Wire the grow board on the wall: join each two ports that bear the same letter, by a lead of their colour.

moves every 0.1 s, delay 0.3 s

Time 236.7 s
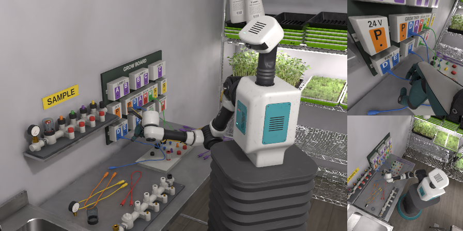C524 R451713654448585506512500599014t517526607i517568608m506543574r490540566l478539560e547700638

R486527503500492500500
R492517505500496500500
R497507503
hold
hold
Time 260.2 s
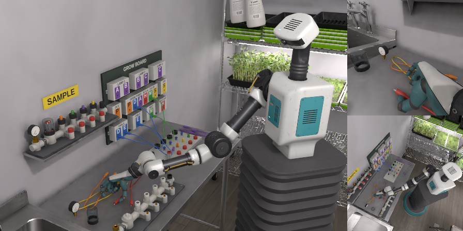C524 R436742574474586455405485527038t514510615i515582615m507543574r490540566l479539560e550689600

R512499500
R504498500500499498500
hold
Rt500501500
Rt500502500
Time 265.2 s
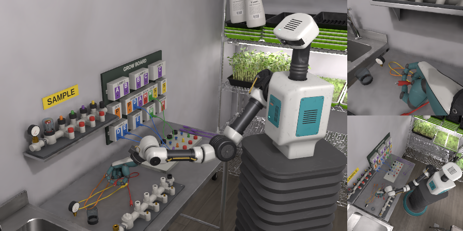C524 R441722572475586455412499547000t516534606i526554607m507545563r490543556l478541551e554691595

R508439518496518504500t506516490i496487491
R511444529496520504500t506518489i498484489
R513451538496520504500t505521487i503482488
R515457546497521504500t504523485i505480486
R517462549497521504500t503525484i505478484
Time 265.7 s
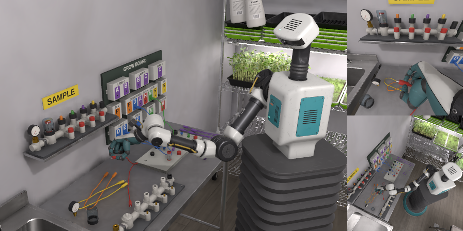C524 R442693578457580459428498570001t518535606i519556608m507545563r490543556l478541551e554688589

R520465551498521504500t503524484
R522469552499520504500
R523473554499520504500
R524477555498520504500
R524483556498519504500
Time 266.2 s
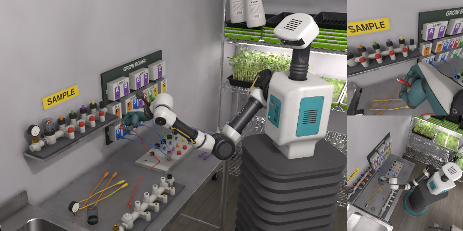C524 R449672604439574474459498591000t520535606i519556608m507545563r490543556l478541551e552688594

R523488557498519503500
R521494558498518502500
R518498559499517501500
R516502559499516499500t502522485i505479484r500501499
R514505560499515498500t502520487i505481486
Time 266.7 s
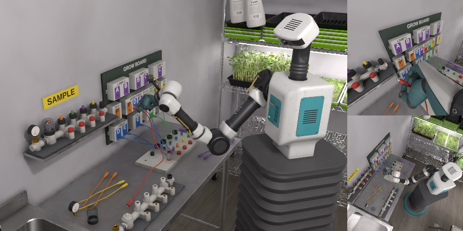C524 R460663634428569494492501600000t520535606i519556608m507545563r490543556l478541551e549691609

R513507560499514497500t501516491i503484490m500501499l500501499
R512507560500513496500t501515491i503485490
R514506559500513495500t501516491i504484490
R516506559500513494500t502518489i504482487
R517508559499513493500t502521487i505480485l500500501
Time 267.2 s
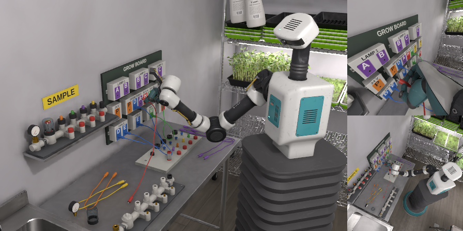C524 R467667667430571512519503598000t519535606i519556608m507545562r490544556l478542550e551690639

R517512557499512492500t502523485i505479483m500499501
R515522554498511491500t502524484i505478482
R513531549497509491500
R507534542497509493500
R500532536497508496500
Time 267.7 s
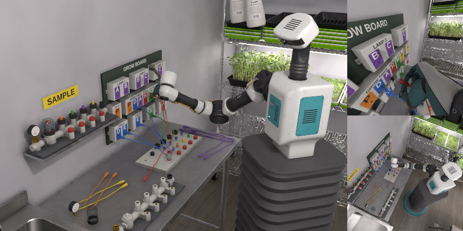C524 R475673699443578525541500591000t519535606i519556608m507545562r490544555l478542551e558680667

R492525524499506498500
R488517513500503500500
R488509505
R491503502t502522486i505479484
R496499500501500500500t502518489i504482487m500501499l501500499
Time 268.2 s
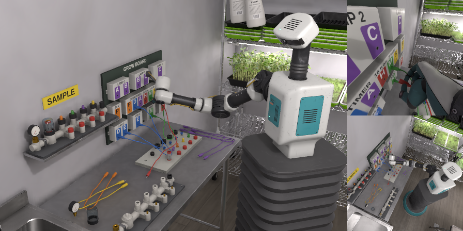C524 R476690718454584528553500585000t519535606i519556608m507545563r490544555l478542551e561676674

Rt501514493i503486491m500501498r499501499l500500499
R501498499t500511494i502488493r499500499
Rm499500500
Rm500500501r500499500
R501498499
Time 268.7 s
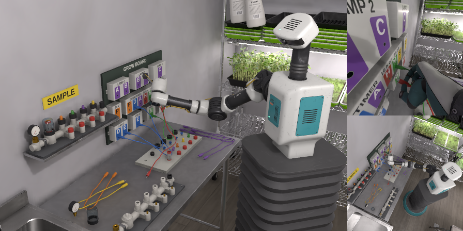C524 R472691719454584529553500585001t519535606i519556608m507546561r490544555l478542550e556677669

R500499500
R498501501t503512493i497488492r500500501l501499501
R496503502
R495504503499499499500
R494504504
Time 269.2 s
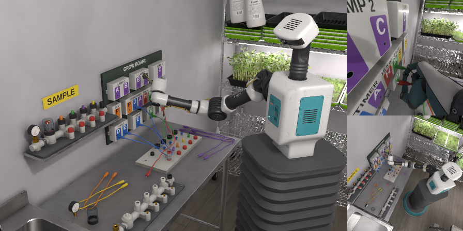C524 R472692720454584529553500585001t517535606i524555608m507546562r490543555l477542550e556677669

R494503505t504512494i500488493
R494501504
R495499503
R496497501t500513494
R498496500t500515492i503486491m500499501
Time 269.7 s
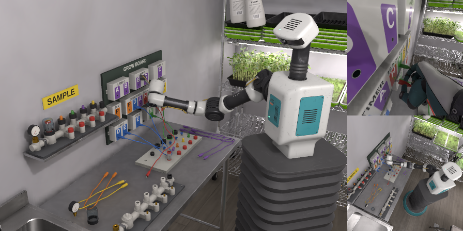C524 R469695722455585528552500585001t519534606i519556608m507546562r490543556l478541551e553676667

R498495500t501518490i504484489
R498495500t502520488i504482487
R499495499t503522487i505480485
R500496499t503523485i505478483
R500495498t503524484i505477482
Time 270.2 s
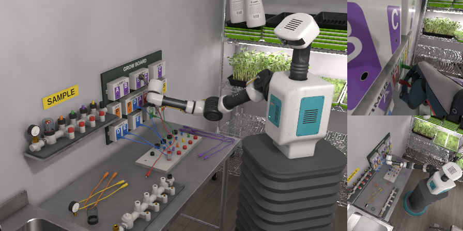C524 R467694722455585528553500585000t517535606i519556608m507545563r490543556l478541551e551675665

R500494498
R500494498
R499494499
R499493499
R500493499
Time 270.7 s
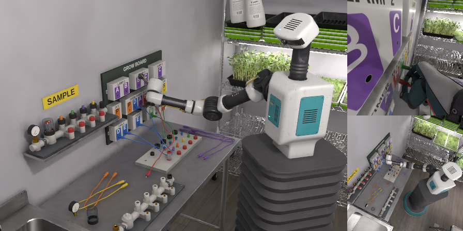C524 R467693722455585528553500585000t517536606i519556608m507545563r490543556l478541551e550675665

R500493499
R499492499
R499492499
R499492500
hold
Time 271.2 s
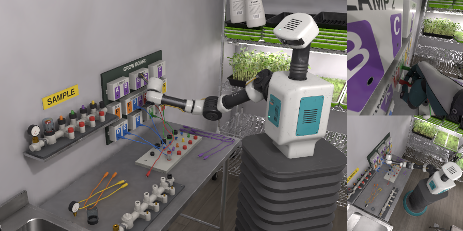C524 R467692723455585528553500585000t517536606i519556609m507545563r490543556l478541551e550675665

R498494500
hold
hold
hold
R497494498501504501500
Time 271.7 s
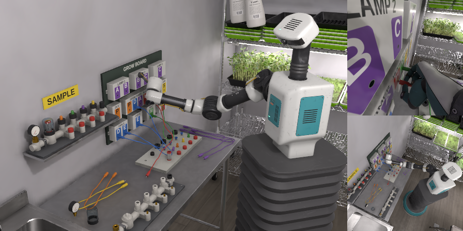C524 R467692723456585527553500585000t516536606i519556609m507545563r490543556l478541551e549674665

R497493498502508502500
R497493497502507502500t506524483
R498494498
R498494500
hold
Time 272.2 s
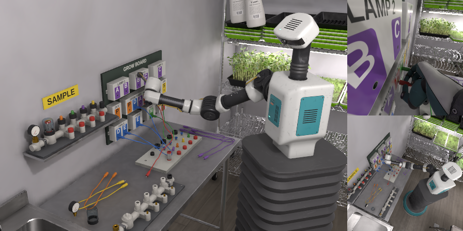C524 R467692723457585531559500581000t515536606i519556609m507545563r490543556l478541551e547673663

R497494501
hold
hold
R498495500
hold
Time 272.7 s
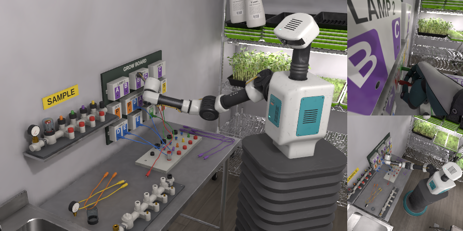C524 R466691723457584532560499580000t515536606i519556609m507545563r490543556l478541551e545673661

hold
R498495501500499501500
R496494502
R493494503
R492495503
R492496503
R494496502502498502500t508524483i506476481
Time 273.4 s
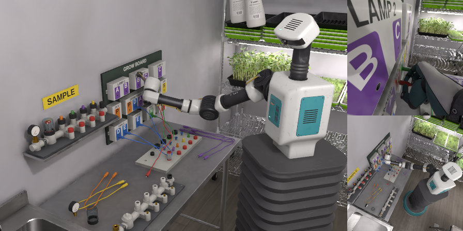C524 R466691723457584532559500581000t515536606i519557609m507545563r490543556l478541551e545673662

R494496502502497503500t507524483
R494496503500498501500
R493495503499499498500
R493495502499502498500
R493496501500505500500
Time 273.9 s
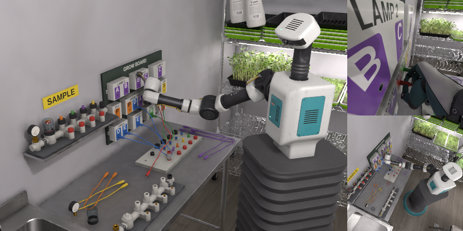C524 R465691724455583532557500582000t514536606i518557609m507545563r490543556l478541551e545672661

R493496501502504503500
R493497501503501504500
R494497502501498502500
R495496502500497500500
R496496501
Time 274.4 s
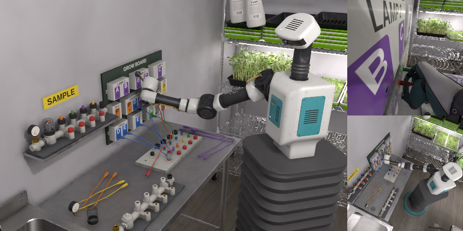C524 R465691724457584534562500579000t513536606i518557609m507545563r490543556l478541551e542670659

R498496500500499500500
R498496499
hold
R498496499
hold
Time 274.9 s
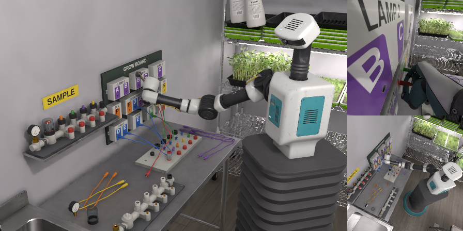C524 R465691724457584532559500580000t514536606i518557609m507545563r490543556l478541551e544671661

Rt505519488i504480486
R499497499t502507496i502492496
R500498499t500499500i500501500
Rt500497500i499503500
Rt500495500i499505499
R503496498t502492501i499508499m500499505r500498503l501499504
R507492496t503496500i499507498m500498507r500497504l500499503
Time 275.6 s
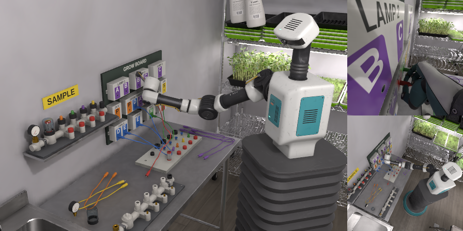C524 R465691724456584532559500581002t514535606i519558610m507545563r490543556l478541551e544672661

R513486493t503499500i500502499m500498507r500500505l501498506
R516483491m499500506r500499503l500500503
R517481490t501501500i500498500r500500502l500501503
R516482491m500501503r500500502l500500502
R513485493r500500502
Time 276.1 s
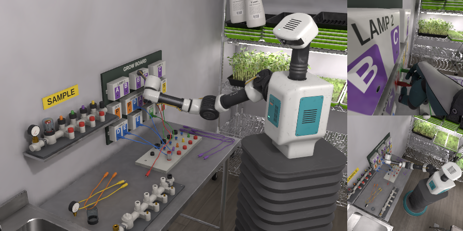C524 R468688722456584532559500581010t517529606i517566608m507543570r490541561l478540556e546673663

R509490495r500500502
R505493497r500500502l501500501
Rr500500502l501500501
hold
hold
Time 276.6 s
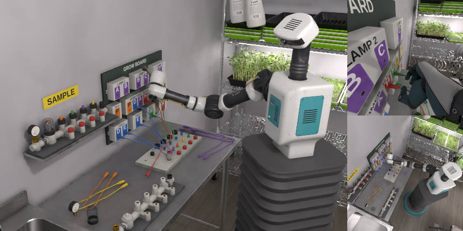C524 R474681719456584533559500581009t517530606i518565608m507544574r490541564l478540558e552674668

R502496498501498501500t500497500i500503500l500499500
R504493496501497503500
R506488491502494505500
R507484484503489506500
R505487468503482505500
R503495453501476502500
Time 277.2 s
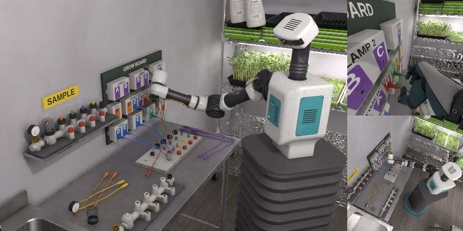C524 R474679718453582532557500582013t517527606i518567608m506544574r490541565l478539559e554674670

R499506445499472497500
R495514444499471494500
R492519445498470493500
R491520446498470493500
R492519448499470493500
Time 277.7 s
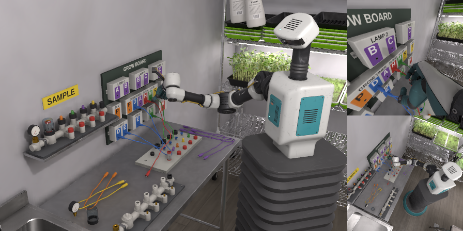C524 R475678697442580513522500598014t517527606i518567608m506544574r490541565l478539559e568674680

R492519450501469494500
R493518454502470494500
R494518458502470494500
R493518463503470494500
R493520467504471494500
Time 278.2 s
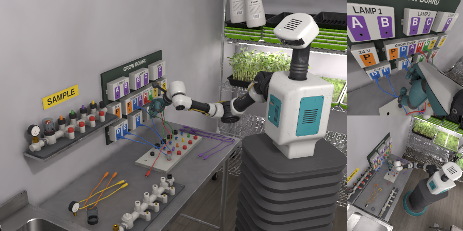C524 R472689669454587484468501595014t517527606i518567608m506544574r490541565l478539559e571683674

R493521472505471494500
R493523476506471495500
R492526479506470496500
R492530480506471497500
R491538482505474499500
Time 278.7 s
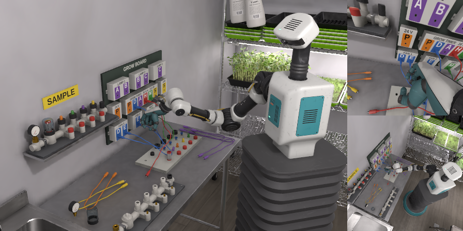C524 R469700652477593471425501566014t517527606i518567608m506544574r490541565l478539559e571690666

R492547483504479500500
R496547487503488501500
R500542491
R502529495
R502518496500500500500
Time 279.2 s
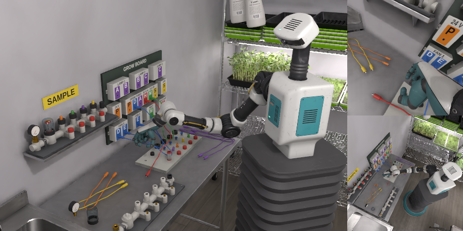C524 R465721642493596473404500526014t517527606i518567608m506544574r490541565l478539559e570695658

R501507498
R501501499
hold
hold
R502500495500501500500
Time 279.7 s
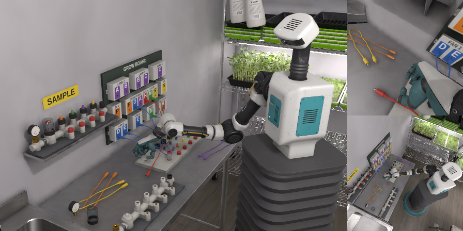C524 R465733640493596473403500525014t517527606i518567608m506544574r490541565l478539559e572699651

R504502490
R508505482500503500500
R510507476500504500500
R511511473500504500500
R510514474500504500500
R508520481500503500500
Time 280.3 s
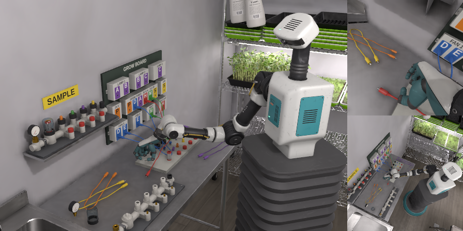C524 R467734637492596473404500527014t517527606i518567608m506544574r490541565l478539559e574701648

R505523489500502500500
R502520495
R501513498
R501505499
hold
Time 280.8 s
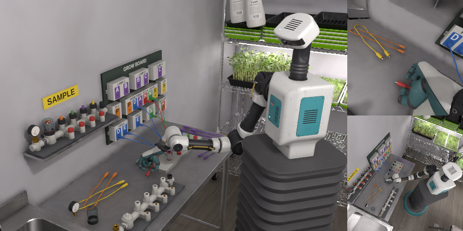C524 R471743626491596474405500532014t517527606i518567608m506544574r490541565l478539559e579706636

R501500499
Rt500505500i500495500
hold
Ri500495500
Ri501495500
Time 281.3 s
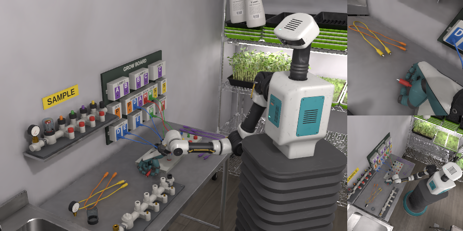C524 R471747626491596474405500533014t518527606i518567608m506544574r490541565l478539559e579706635

Ri501495500
Rt500502500i501495500
Rt500503500i500495500
Rt500501500i500499500
Rt500504498i500495497m500500499
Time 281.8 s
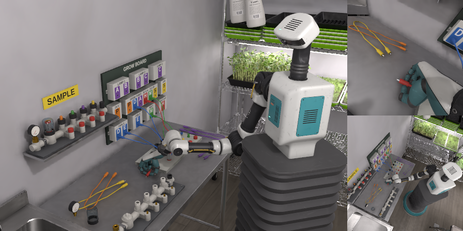C524 R471747626491596474405500533005t518532606i518560608m507544574r490541565l478539559e579706635

Rt501509496i502491495m500500497r500500497l501501498
Rt501512494i502488493
R501496499m500500497r500500497l501501497
R501491499m500500497r500500497
R501486500t501509496i502490495m500500497l500500498
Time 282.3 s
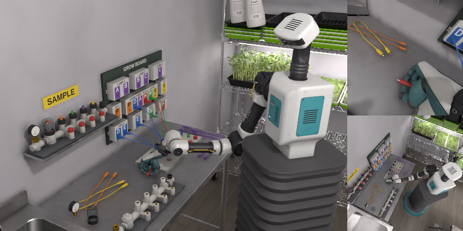C524 R471747626491596474405500533002t518534606i519557608m507544573r490541565l479539559e579706635

R500483500t501506498i501494497m500500497r500500497l500500498
R500478499t501504498i501495498m500500497l500500498
R500473499m500500497r500501497l500501498
R501472499i501494497m500500497l500501498
R501474499t500505498m500500497r500501498l500501498
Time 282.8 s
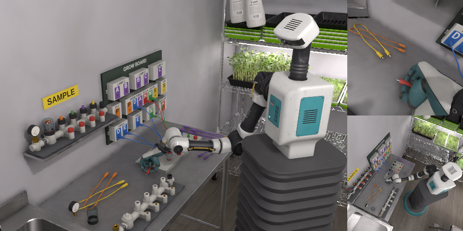C524 R471743626491596474405500533001t518534606i519556608m507544568r490541560l479540555e579706636

R501480499
R500486499m500501499r500501498l500501498
R501493499
hold
hold
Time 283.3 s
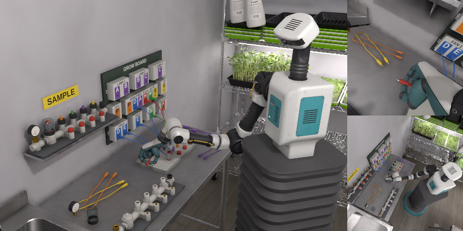C524 R471731626491596474406500533001t518534606i518557608m507544563r490542557l478541552e577705638

hold
hold
hold
R500499499
hold
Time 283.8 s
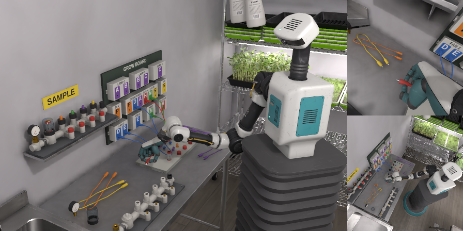C524 R471729626491596474405500533002t517534606i518557608m507545563r490542556l478542550e576705638

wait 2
R500493499500501500500t501508496i502491495r499501501l501500501
R499487499500503501500t501511494i502488493
R498475500498507501500r500501500
R497465501497510502500t502512494
R498452503496514503500t503511495
R500444504494517504500
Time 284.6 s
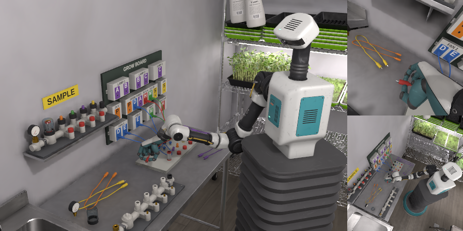C524 R471726626489596474407499535001t517535606i523556608m507545563r490543557l478542551e576705637

R502439506493519505500t504512494i495489492
R503438510493520506500t505515493i495487491
R505439515493522508500t506517490i498484488
R506440519493522509500t506519489i502481487
R506442523493522510500t505522487i504479485
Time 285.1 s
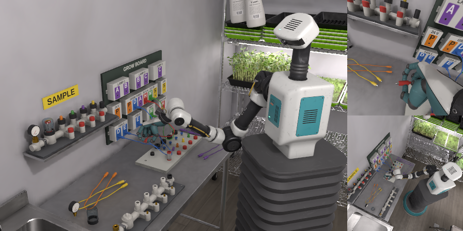C524 R469700629475592469421498561000t516535605i522556608m507545563r490543556l479542551e569702637

R505444526493522511500t504524485i505478484
R505446529493522512500l500500499
R506447530494521513500t504520488i505481486m500501499
R507449530495520514500t503515492i503484490m500501498r499501498l499501499
R509450528495519514500t503511495i503488493
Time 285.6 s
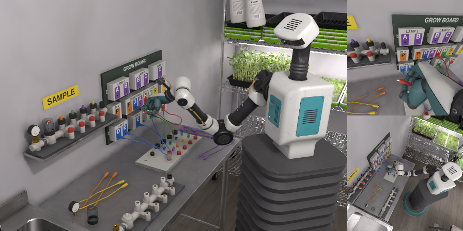C524 R471670641447580473451497587000t518535605i519556608m507545563r490543556l479542551e559696641

R509457524495516513500t502511495i502489493r500500499
R509465518496513511500m500500501l501499500
R507476511497509508500
R505484506499505505500
R502492502500502502500i499488492r500500501
